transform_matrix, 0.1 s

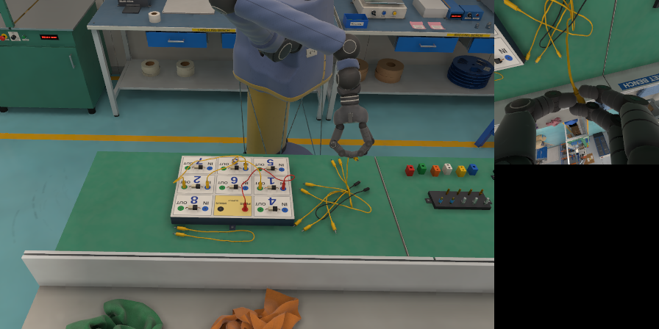R 732 -579 298, 46 -29 -84, 80 55 25, 0, tips 0 -11 159, 15 12 161, -15 -1 157. Base. Camera 1166 -1551 1194, -50 53 -68, 71 70 2
matrix: -0.385 0.801 0.459 0.732 0.785 0.546 -0.293 -0.579 -0.485 0.248 -0.839 0.298; gripper: 0.000; thumb: 0.000 -0.011 0.159; index: 0.015 0.012 0.161; middle: -0.015 -0.001 0.157
base: 0.000 0.000 0.000

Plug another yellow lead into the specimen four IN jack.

matrix: -0.361 0.788 0.499 0.723 0.779 0.549 -0.303 -0.573 -0.513 0.280 -0.812 0.359; thumb: 0.000 0.003 0.148; index: 0.015 -0.004 0.153; middle: -0.015 -0.007 0.153
